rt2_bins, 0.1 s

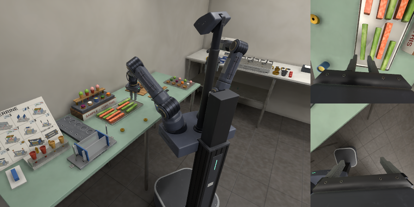R 387 -407 315, 0 0 -100, 0 -100 0, 110. L 554 251 102, 0 0 -100, 84 55 0, 30. Base. Camera -797 742 888, 77 -40 -50, -44 -90 3

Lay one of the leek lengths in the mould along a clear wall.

0 128 128 128 128 128 128 0 128 128 128 128 128 129 185 128 128 128
